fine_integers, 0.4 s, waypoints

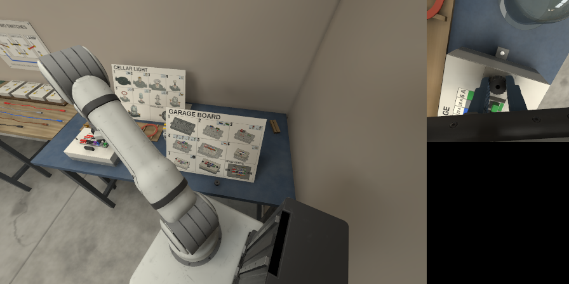R 622 -182 88, 0 0 -100, -62 78 0, 22. Base. Head -64 51. Camera -43 82 760, 27 -56 -78, -90 -44 0
62163,-18220,8771,-10374,29652,5,2245,0,0,0,-11173,8980

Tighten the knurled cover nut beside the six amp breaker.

62180,-18214,8837,1224,31401,10,3744,-5,-1,-1,-11158,8980
